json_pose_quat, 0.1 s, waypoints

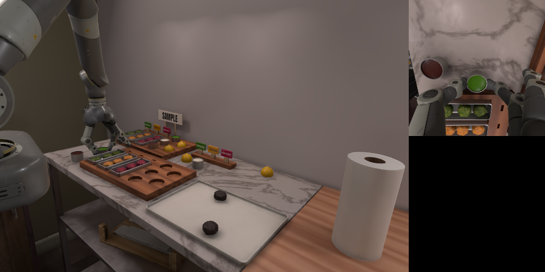R 427 398 36, 3 1 -100, 98 19 3, 36, tips 0 -31 175, 30 104 172, 0 28 178, -30 103 173. Base. Camera 85 -621 392, 63 73 -28, 76 -65 3
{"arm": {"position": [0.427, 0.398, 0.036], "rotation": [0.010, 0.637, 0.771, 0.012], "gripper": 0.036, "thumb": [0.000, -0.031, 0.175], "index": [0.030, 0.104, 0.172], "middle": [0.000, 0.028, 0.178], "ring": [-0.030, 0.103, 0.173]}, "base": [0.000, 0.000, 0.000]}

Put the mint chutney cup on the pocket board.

{"arm": {"position": [0.427, 0.397, 0.043], "rotation": [0.005, 0.637, 0.771, 0.011], "gripper": 0.021, "thumb": [0.000, -0.004, 0.165], "index": [0.030, 0.098, 0.175], "middle": [0.000, -0.011, 0.160], "ring": [-0.030, 0.108, 0.170]}}
